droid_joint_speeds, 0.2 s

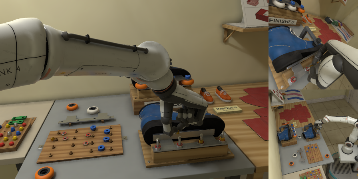R joints 27 -12 119 -27 44 14, 504 -240 117, 0 0 -100, 74 -67 0, 0, tips 24 52 155, 26 79 157, 9 64 89, -15 61 79, -31 60 72. Torso joints 318. Base. Camera -110 -239 516, 90 20 -38, 19 -98 -5

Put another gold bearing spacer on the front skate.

[0.05, 0.05, 0.02, 0.05, -0.09, -0.03, 1.00, 0.000, 0.000, 0.000, 0.000, 0.000, 0.000, 0.000, 0.000, 0.000, 0.000, 0.000, 0.000, 0.000, 0.000, 0.000, 0.000, 0.000, 0.000, 0.00]
